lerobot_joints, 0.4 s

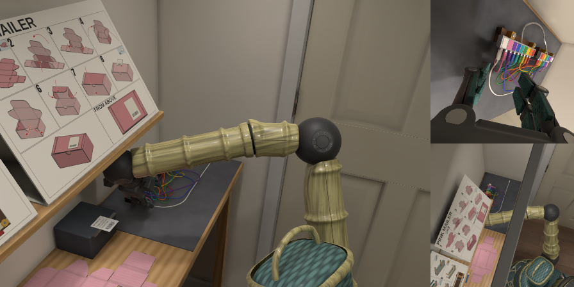R joints 157 15 48 100 -64 -93 26, 674 -104 61, 30 -56 -77, 36 -68 64, 54. Torso joints 98. Base. Camera -118 454 763, 60 -64 -48, -70 -71 6
{"j1.pos": 157.3, "j2.pos": 14.9, "j3.pos": 47.7, "j4.pos": 100.1, "j5.pos": -63.6, "j6.pos": -92.8, "j7.pos": 26.4, "grip.pos": 48, "t1.pos": 97.5, "forward.pos": 0.0, "left.pos": 0.0, "turn_left.pos": 0.0}

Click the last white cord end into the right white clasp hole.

{"j1.pos": 161.9, "j2.pos": 18.3, "j3.pos": 44.1, "j4.pos": 104.4, "j5.pos": -64.1, "j6.pos": -96.9, "j7.pos": 28.3, "grip.pos": 48, "t1.pos": 97.4, "forward.pos": 0.1, "left.pos": 0.0, "turn_left.pos": 0.0}
